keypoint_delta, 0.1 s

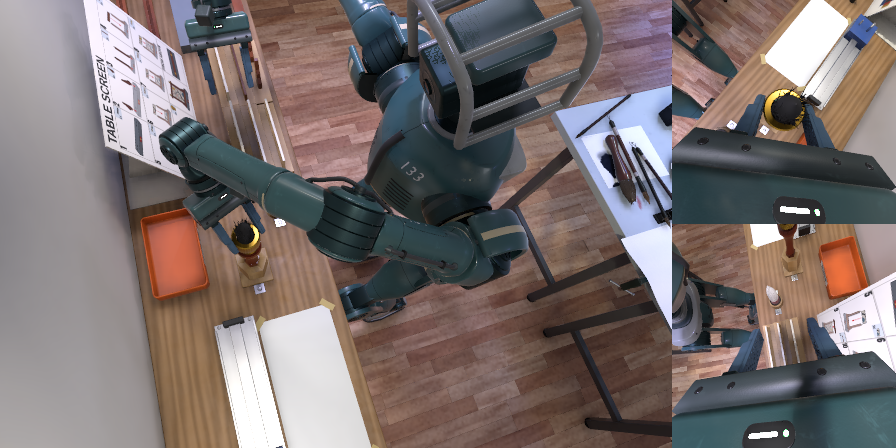R -133 711 570, 19 79 -58, -96 1 -30, 61. L -88 776 278, 41 79 -45, -74 0 -68, 51. Base. Camera 986, 9 92 37, 99 -10 0

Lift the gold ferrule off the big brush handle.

R499501500 L500495500507500507493500493
